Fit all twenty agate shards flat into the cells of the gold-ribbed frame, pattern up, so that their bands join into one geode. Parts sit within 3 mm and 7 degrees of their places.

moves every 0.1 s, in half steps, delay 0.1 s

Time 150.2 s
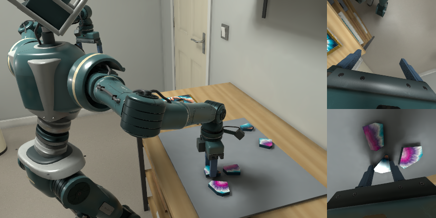C526 R529646429499600499511499401045e483565377 L404591582500600500411500546110e332557590

R493470544500486500500
R490472574500476500500
R486476600500468500500
R483480618500462500500
R481486630499458502500
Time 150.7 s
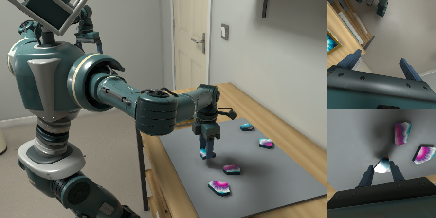C526 R527639446500600499530499405045e490566381 L404591582500600500411500546110e332557590

R480492634499456502500
R481496632502458501500
R481498632502458501500e578530607
R480498634500456500500e570524620
R482498635501456498500e558520624
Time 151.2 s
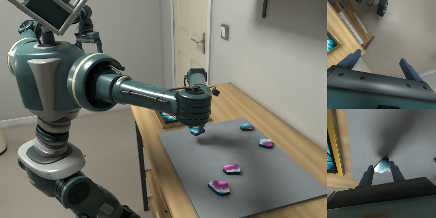C526 R522637484499600498567499426045e516576411 L404591582500600500411500546110e332556590

R480500634502458501500e545518627
R480500634502458501500
R481500632500458500500
R480498634500456500500
R480500634502456501500
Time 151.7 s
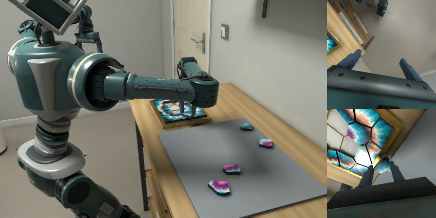C526 R517638519500600498590499457045e524580446 L404591582500600500411500546110e332556590

R480504634502456499500
R481510630502458499500
R482514620502462499500
R484518608502464501500
R488516588502470501500
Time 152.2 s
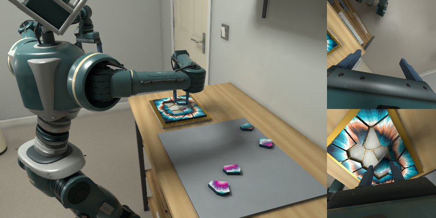C526 R513640552500600498600500492045e516582478 L404591582500600500411500546110e332556590

R492514569502478499500
R497510545502486499500
R498506527501492498500
hold
R501500504
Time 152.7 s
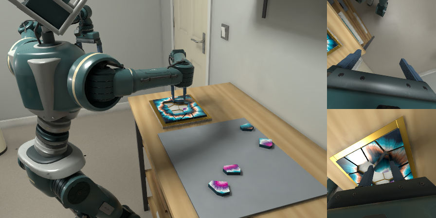C526 R511642563500600498600500505045e510583489 L404591582500600500411500546110e332556590

R502500501502500501500
hold
hold
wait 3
R500506500
R500512500
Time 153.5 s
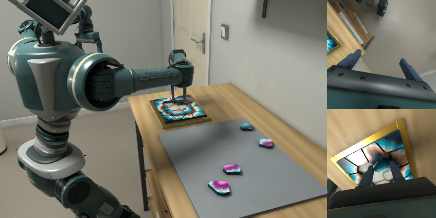C526 R511642563500600499600500505045e510583489 L404591582500600500411500546110e332556590

R499514502
R500514500
R500510500
R500506500
hold
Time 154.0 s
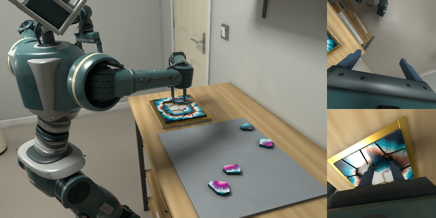C526 R511646563500600499600500505045e510584489 L404591582500600500411500546110e332556590

R500502500500500500507
R500500500
hold
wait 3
R500490500
R501480496
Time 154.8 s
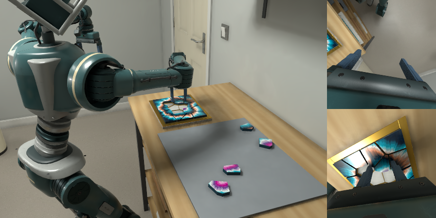C526 R511646563500600499600500505052e510584489 L404591582500600500411500546110e332556590

R503476478500498500500
R508480454500496500515
R513482424500492500500
R516482398499490502500
R520484379499490502500
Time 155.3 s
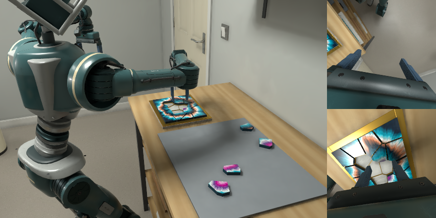C526 R513640551501600499600500509067e518582474 L404591582500600500411500546110e332556590

R522490367498488499500
R522494360498488499500
R522498360499488502500
R524500361499488502500
R524502361498486501500
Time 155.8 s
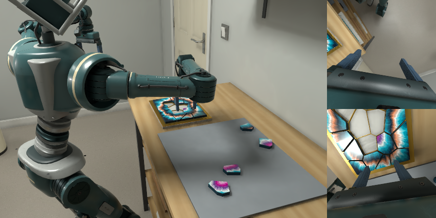C526 R518638516500600500598500519067e524580439 L404591582500600500411500546110e332557590

R524502359498486501500
R522502360500488500500
R524500361500488500500
R524500361498488499500
R524500361498488501500
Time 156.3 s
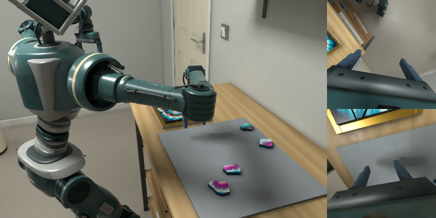C526 R523638484500600500596500529067e516576410 L404591582500600500411500546110e332557590

R522502360498488501500
R523502363500488500500e412476406
R524502361500488500500
R523506363500486500500
R523512363498486499500
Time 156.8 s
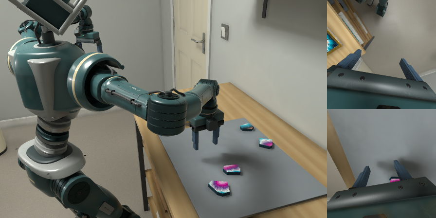C526 R529638443499600500591501541067e489567380 L404591582500600500411500546110e332556590

R522516373498488499500
R519520384498490499500e444492472
R515518410498492499500
R512514435500494500500
R508508461500496500500
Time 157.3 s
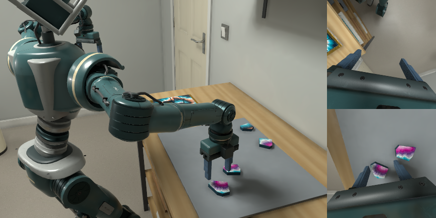C526 R534643415499600499587501549067e476564374 L403591582500600500411500546110e332556590

R503506478
R500502492
R501500496
hold
hold
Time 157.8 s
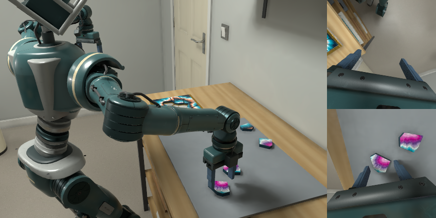C526 R534644410499600499587501550067e475564373 L404591582500600500411500546110e332556590

hold
R502510501
R500518500
R500522500
R500520500
R500514500
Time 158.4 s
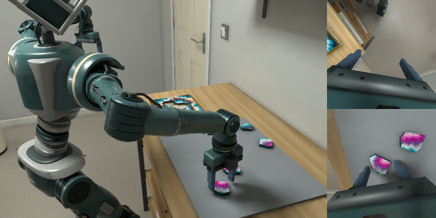C526 R534647410499600499587501550067e476564374 L404591582500600500411500546110e332556590

R500508500
hold
hold
R500500500500500500483
hold
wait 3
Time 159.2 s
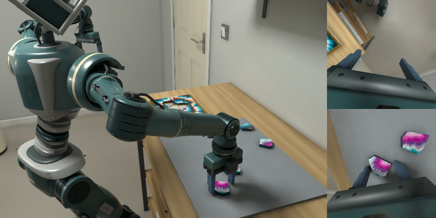C526 R534649410499600499587501550067e476564374 L404591582500600500411500546110e332556590

hold
hold
hold
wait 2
R500488500
R499474504
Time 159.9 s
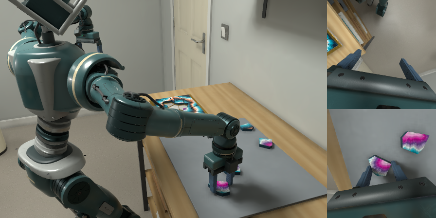C526 R534648410499600499587501550054e476564374 L404591582500600500411500546110e332556590

R494468521500506500500e496500499
R488470545500512500500e504506501
R483472576500520500500
R477474602499528502500
R473480623499532502500
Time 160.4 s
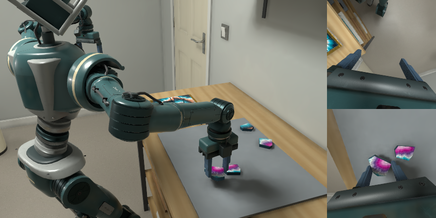C526 R532641422499600499592501540054e477565374 L404591582500600500411500546110e332557590

R472488634500536500500
R469492637500538500500
R468496639502538501500
R468498639502538501500
R470498639502538501500
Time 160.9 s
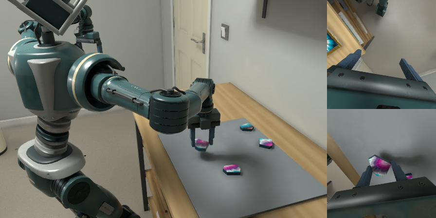C526 R524638460499600499600501506054e502570391 L404591582500600500411500546110e332557590

R468498639500540500500
R469500637500540500500e577526618
R470500639500538500500
R471498637502538501500
R466500638502538501500
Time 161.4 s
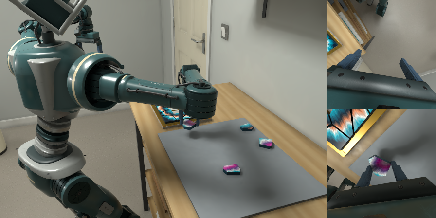C526 R517638493499600498597500475054e518576416 L404591582500600500411500546110e332556590

R469500637500538500500
R469504637500538500500
R469508637501538498500
R472514627502534499500e484510627
R474516611502530499500e477508608
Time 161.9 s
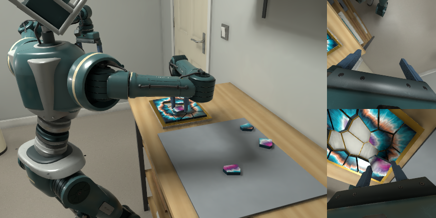C526 R509640532500600498581499442054e522582459 L404591582500600500411500546110e332556590

R481516590502524501500e476508585
R485516569500518500500e478508566
R492510546501514498500
R494504527501508498500
R498502512
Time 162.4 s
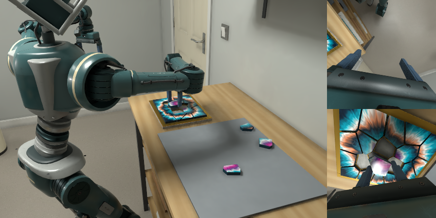C526 R505643548500600498571499430054e517583476 L404591582500600500411500546110e332556590

R501502504
hold
R500500500
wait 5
R500506500
R498514499
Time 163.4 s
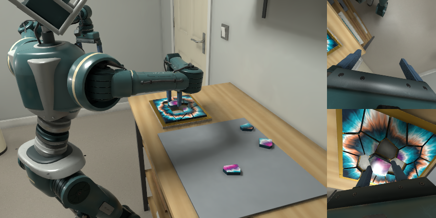C526 R505643549500600499571499430054e517584476 L404591582500600500411500546110e332556590

R498518499
R499518502
R499512502
R500508500
hold
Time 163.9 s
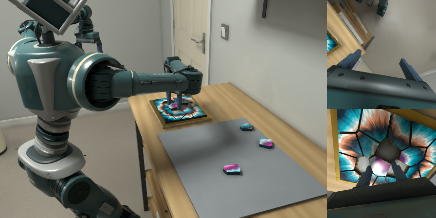C526 R505647549500600498571499430054e517585477 L404591582500600500411500546110e332556590

R500502500500500500510
R500500500500500500507
hold
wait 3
R500490500
R501478496500502500500
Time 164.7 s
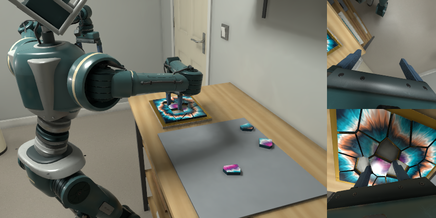C526 R505647549500600499571499430061e517586476 L404591582500600500411500546110e332556590

R508474480500512500500
R515476457500524500507
R527478427500538500500
R536480402500552500500
R544484384499562502500
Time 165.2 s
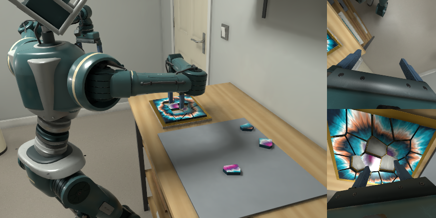C526 R509641538501600499555499416068e522583462 L404591582500600500411500546110e332556590

R547488374499568502500
R549494368498570501500
R549498367498570501500
R549500367499572502500
R549500368500572500500
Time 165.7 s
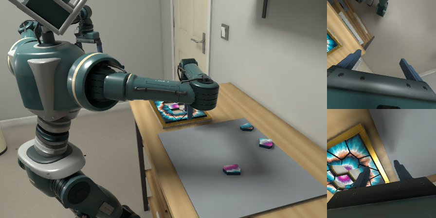C526 R521639504499600499496499400068e522580427 L404591582500600500411500546110e332556590

R549500368498570499500
R547502368498570499500
R549500368498570499500
R549500367498570499500
R550506369500570500500
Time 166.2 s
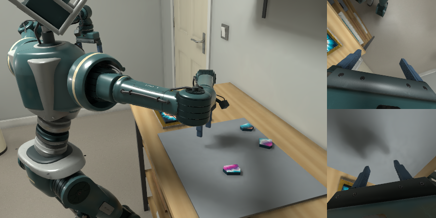C526 R532639473499600499441499419068e511574402 L404591582500600500411500546110e332556590

R548512370500568500500e441478432
R546516378500564500500
R539518393500558500500
R531516413498546499500
R524512436498534499500
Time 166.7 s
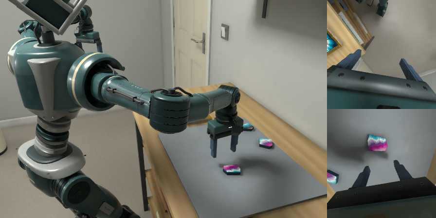C526 R544642438499600500404499471068e495567385 L404591582500600500411500546110e332556590

R516508461498520499500
R508506480500510500500
R502504492500504500500
hold
R500500500
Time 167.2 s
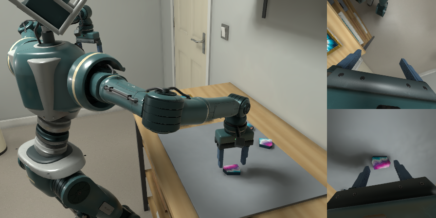C526 R547644430499600499401499485068e494567384 L404591582500600500411500546110e332556590

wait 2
R500506500
R500514500
R500520500
R500518500
R500514500
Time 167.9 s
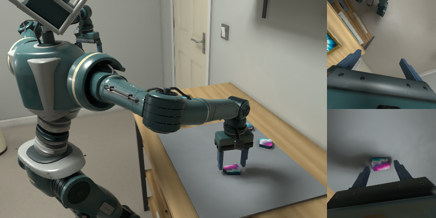C526 R547647430499600499401499484068e494567384 L404591582500600500411500546110e332556590

hold
R500502500
R500500500500502500483
hold
R500500500500500500500
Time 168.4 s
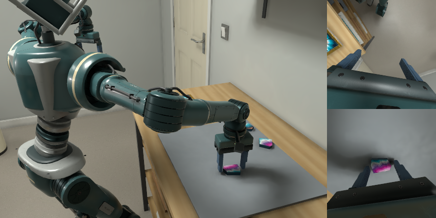C526 R547648430499600499401499485059e495567385 L404591582500600500411500546110e332556590

hold
hold
hold
R500488500
R499474504
R495468522500492500500
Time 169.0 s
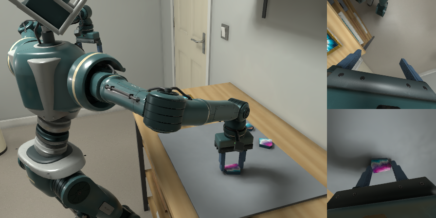C526 R547646430499600499401499485054e494567384 L404591582500600500411500546110e332556590

R488470545500484500500
R480472573500474500500
R473474596500466500500
R468480618500458500500
R465486629500454500500
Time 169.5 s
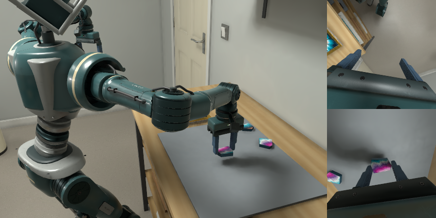C526 R542639447500600499407499464054e498568388 L403591582500600500411500546110e332556590

R463492633500452500500
R462494633499452502500
R462498631500452500500
R463498633502454501500e554522604
R463500633502454501500
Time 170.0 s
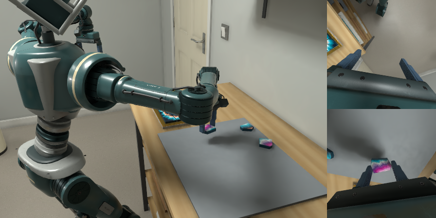C526 R533637482500600498431499428054e515576408 L404591582500600500411500546110e332556590

R463498633500452500500
R462502631500452500500
R462500631502452501500
R464504631502454501500
R464508631501454498500e494508628
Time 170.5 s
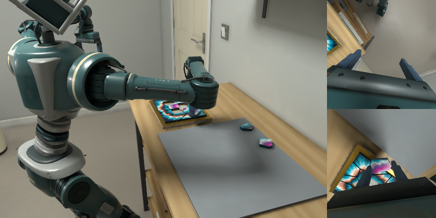C526 R523638520499600498471498404054e524582447 L404591582500600500411500546110e332556590

R465514623501456498500e485504619
R469516610502460499500
R476518587502468501500
R484514566502476501500
R489510543502486501500
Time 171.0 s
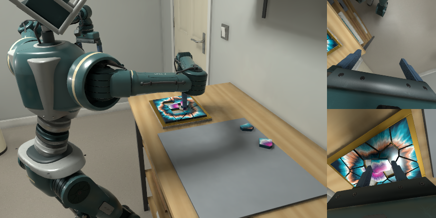C526 R516642547500600498504498400054e518583473 L404591582500600500411500546110e332556590

R494506525502492499500
R498502512501496498500
R499500504500498500500
hold
R500500500
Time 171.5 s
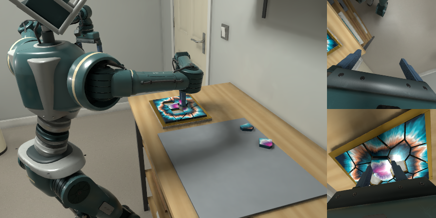C526 R515642550500600499508499400054e517584476 L404591582500600500411500546110e332556590

hold
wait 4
R500506500
R500512500
R500516500
R500514500
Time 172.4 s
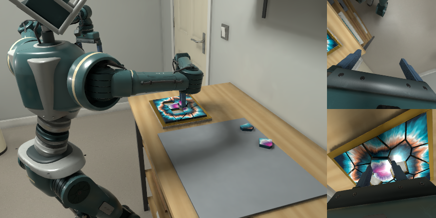C526 R515644550500600499508499400054e517585476 L404591582500600500411500546110e332556590

R500510500
hold
R500502500
R500502500500500500510
R500500500500500500507
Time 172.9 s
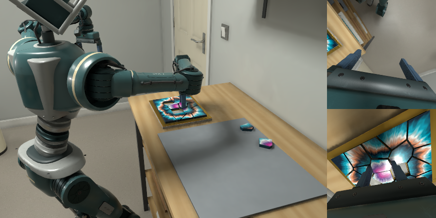C526 R515646550500600499508499400059e517585476 L404591582500600500411500546110e332556590

hold
hold
R500500500
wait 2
R500490500
R501480496
R513476483500494500500
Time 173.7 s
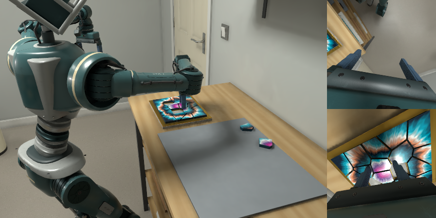C526 R515644550500600499508499400061e517584476 L404591582500600500411500546110e332556590

R531480466500486500500
R553482443500474500500
R570482423500466500500
R585484407500460500500
R592488398500458500500
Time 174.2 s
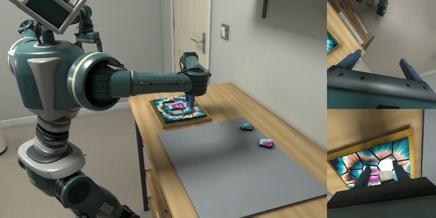C526 R527639537500600499528499404061e522581460 L404591582500600500411500546110e332556590

R594494397498456499500
R592498396498456499500
R595500395500456500500
R595500395500456500500
R595500395500454500500
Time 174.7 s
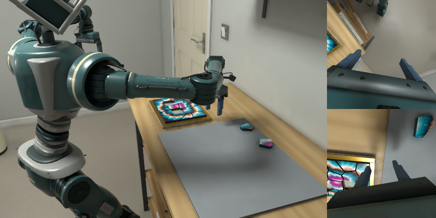C526 R552638509500600499562499422061e524579439 L404591582500600500411500546110e332556590

R592502396500454500500
R593508395498456499500
R592514396498456499500
R586518405501458498500
R578520415501462498500
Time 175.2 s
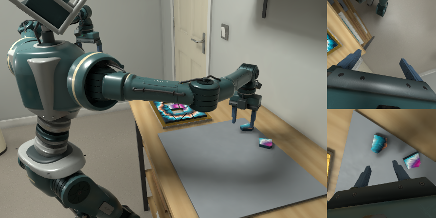C526 R573639484499600499586500449061e523579431 L404591582500600500411500546110e332556590

R560518433500470500500
R544516453500478500500
R528510471499486498500
R515506486499492498500
R506502494
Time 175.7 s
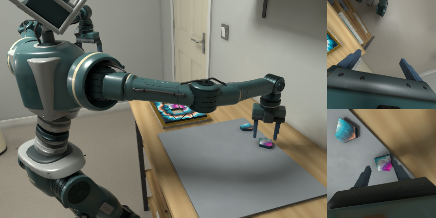C526 R588644467499600499596500472061e523580433 L404591582500600500411500546110e332556590

hold
hold
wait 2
R502508501
R500516500
R500520500
